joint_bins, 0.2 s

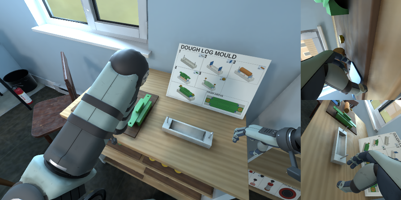R joints 148 52 33 123 28 -18 -76, 438 -177 958, 0 1 -100, 53 85 1, 44, tips 12 11 104, 20 67 105, 5 67 105, -9 34 56. L joints 121 -7 -12 137 40 51 13, 392 410 839, 2 71 -70, -100 1 -2, 41, tips 13 -2 105, 12 -76 106, 5 -37 63, -9 -34 56. Torso joints 667. Base. Head 24 47. Camera 126 32 1400, 62 28 -73, 41 -91 0

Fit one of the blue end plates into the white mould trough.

128 128 128 128 128 128 128 139 128 128 128 128 128 128 128 128 128 128 128 128 128 128 128 128 128 128 128 116 128 126 128 128 131 128 128 128 128 128 128 128 128 128 128 128 128 128
